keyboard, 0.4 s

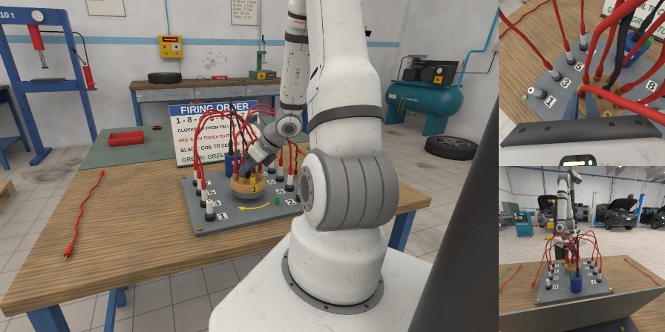R -15 341 742, -54 78 31, 49 -1 87, 13. Base. Camera 475, 0 40 91, 100 0 0

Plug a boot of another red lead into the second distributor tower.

> f8 x13
